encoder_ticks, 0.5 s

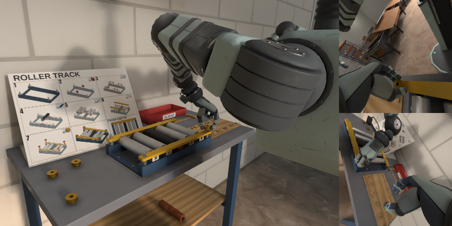R joints 153 90 53 126 75 -7 -74, 401 -336 191, 0 1 -100, 91 42 0, 31, tips 13 18 104, 20 61 105, 6 61 105, -8 34 55. L joints 108 -14 48 66 7 -55 -109, 414 -159 76, 1 -2 -100, 73 69 -1, 21, tips 14 -21 104, 20 -54 105, 4 -56 105, -8 -36 46. Torso joints 712. Base. Camera -49 521 375, 67 -69 -29, -71 -70 2
3794,3070,2650,3487,2898,1964,1211,31,13,18,104,20,61,105,6,61,105,-8,34,55,3280,1886,2596,2804,2133,1420,809,21,14,-21,104,20,-54,105,4,-56,105,-8,-36,46,712,0,0,2048

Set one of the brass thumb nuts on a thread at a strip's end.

3794,3070,2650,3488,2898,1964,1212,31,13,17,104,20,61,105,6,61,105,-8,34,55,3288,1890,2600,2808,2133,1416,814,41,13,-9,104,20,-66,106,4,-67,106,-8,-34,51,712,0,0,2048
